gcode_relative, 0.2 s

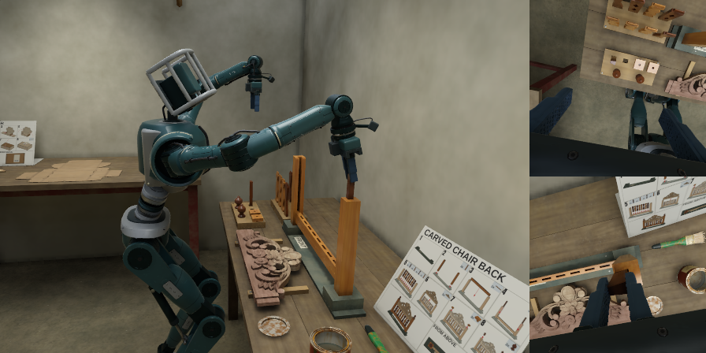R 545 -474 1118, 26 0 -97, -1 -100 0, 21. L 399 370 1229, 0 0 -100, 0 -100 0, 110. Base. Camera 84 -1513 1419, 19 95 -27, 98 -19 2

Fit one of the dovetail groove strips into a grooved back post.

T1 G91 G1 X0.1 Y-0.2 Z-29.8 A0.0 B0.0 C0.0 S0.5
